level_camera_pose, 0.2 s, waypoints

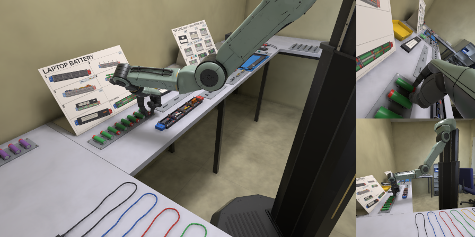R -146 551 933, 1 100 1, 63 -1 78, 7, tips 19 38 148, 21 76 150, 8 52 90, -14 49 79. Base. Camera 1334, -1 54 84, 100 2 0
R464638483501600501563499578007t500500500i500500500m500500500r500500500 B500500500

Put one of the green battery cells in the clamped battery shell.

R463638483501600501563499578004t500503500i500495500
